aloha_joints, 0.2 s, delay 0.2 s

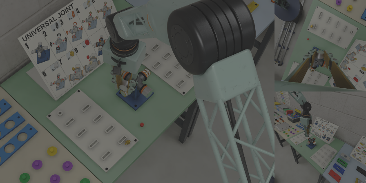R joints 20 44 96 -1 39 53, 802 -289 163, 1 -2 -100, 95 31 0, 36. Torso joints 166. Base. Camera 293 255 1359, 33 -40 -86, -74 -68 3
[0.352, 0.765, 1.676, -0.024, 0.688, 0.924, 0.21, 0.166, 0.000, 0.000, 0.000]

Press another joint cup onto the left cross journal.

[0.318, 0.814, 1.689, 0.005, 0.640, 1.217, 0.15, 0.166, 0.000, 0.000, 0.000]
